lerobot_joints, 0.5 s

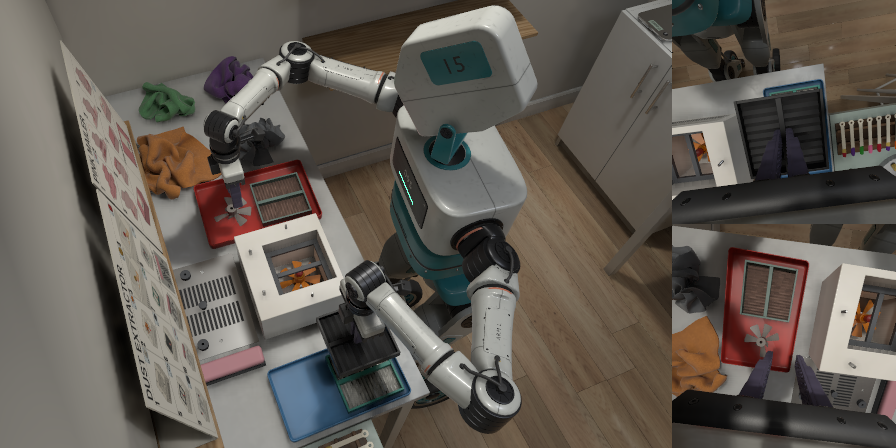R joints 98 36 -89 83 -85 97 -138, 526 -199 174, 0 0 -100, -9 100 0, 41. L joints 115 64 -103 132 -75 90 -107, 325 245 170, -1 0 -100, -11 99 0, 9. Torso joints 337. Base. Camera 541 709 1386, -17 -52 -84, -96 26 3
{"right_j1.pos": 97.5, "right_j2.pos": 35.7, "right_j3.pos": -88.5, "right_j4.pos": 82.9, "right_j5.pos": -84.5, "right_j6.pos": 96.6, "right_j7.pos": -137.5, "right_grip.pos": 32, "left_j1.pos": 115.3, "left_j2.pos": 64.3, "left_j3.pos": -103.0, "left_j4.pos": 132.0, "left_j5.pos": -75.0, "left_j6.pos": 90.5, "left_j7.pos": -107.3, "left_grip.pos": 7, "t1.pos": 337.2, "forward.pos": 0.0, "left.pos": 0.0, "turn_left.pos": 0.0}

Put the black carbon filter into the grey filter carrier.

{"right_j1.pos": 97.4, "right_j2.pos": 35.7, "right_j3.pos": -88.6, "right_j4.pos": 83.0, "right_j5.pos": -84.6, "right_j6.pos": 96.5, "right_j7.pos": -137.5, "right_grip.pos": 32, "left_j1.pos": 113.5, "left_j2.pos": 40.4, "left_j3.pos": -100.8, "left_j4.pos": 121.0, "left_j5.pos": -72.4, "left_j6.pos": 85.2, "left_j7.pos": -96.1, "left_grip.pos": 0, "t1.pos": 337.7, "forward.pos": 0.0, "left.pos": 0.0, "turn_left.pos": 0.0}
